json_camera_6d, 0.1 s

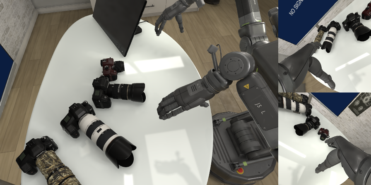R 149 -294 897, 4 63 78, -99 11 -4, 96, tips 15 -12 123, 21 106 124, 4 106 125, -13 107 122, -28 104 102. L 144 54 617, 4 62 78, 99 -11 3, 96, tips 15 30 112, 21 -124 113, 4 -124 114, -13 -124 110, -29 -120 89. Camera 1564, -5 -60 -79
{"right": {"position": [0.149, -0.294, 0.897], "rotation": [0.111, 0.768, -0.630, -0.993, 0.112, -0.039], "gripper": 0.096, "thumb": [0.015, -0.012, 0.123], "index": [0.021, 0.106, 0.124], "middle": [0.004, 0.106, 0.125], "ring": [-0.013, 0.107, 0.122], "little": [-0.028, 0.104, 0.102]}, "left": {"position": [0.144, 0.054, 0.617], "rotation": [-0.104, -0.774, 0.625, 0.994, -0.107, 0.034], "gripper": 0.096, "thumb": [0.015, 0.030, 0.112], "index": [0.021, -0.124, 0.113], "middle": [0.004, -0.124, 0.114], "ring": [-0.013, -0.124, 0.110], "little": [-0.029, -0.120, 0.089]}}

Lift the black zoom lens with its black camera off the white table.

{"right": {"position": [0.149, -0.302, 0.940], "rotation": [0.011, 0.707, -0.707, -1.000, 0.019, 0.004], "gripper": 0.096, "thumb": [0.015, -0.012, 0.123], "index": [0.021, 0.106, 0.124], "middle": [0.004, 0.106, 0.125], "ring": [-0.013, 0.107, 0.122], "little": [-0.028, 0.104, 0.102]}, "left": {"position": [0.145, 0.048, 0.622], "rotation": [0.009, -0.724, 0.689, 1.000, -0.004, -0.016], "gripper": 0.096, "thumb": [0.015, 0.031, 0.110], "index": [0.021, -0.121, 0.114], "middle": [0.004, -0.122, 0.115], "ring": [-0.013, -0.123, 0.111], "little": [-0.029, -0.118, 0.092]}}
